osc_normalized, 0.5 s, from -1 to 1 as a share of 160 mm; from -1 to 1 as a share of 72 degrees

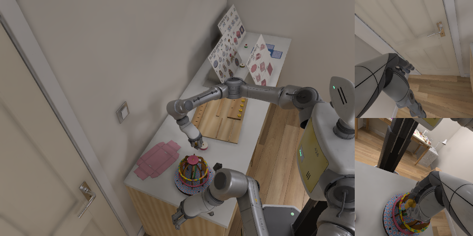R 586 -217 214, 0 0 -100, -72 69 0, 18, tips 16 32 134, 26 67 135, 7 66 135, -11 47 60. L 569 249 414, 0 0 -100, -96 -29 0, 104, tips 9 10 133, 25 -112 135, 6 -113 135, -11 -113 131. Base. Camera 531 625 1310, 11 -68 -73, -99 -8 -7

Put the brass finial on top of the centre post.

[0.046, 0.451, 0.101, 0.001, 0.004, 0.129, 0.94, 0.000, 0.000, 0.000, 0.000, 0.000, 0.000, 0.000, 0.000, 0.000, 0.000, 0.000, 0.000, 0.000, 0.004, -0.001, 0.000, 0.000, 0.000, -1.00, 0.000, 0.000, 0.000, 0.000, 0.000, 0.000, 0.000, 0.000, 0.000, 0.000, 0.000, 0.000, 0.000, 0.000, 0.000]
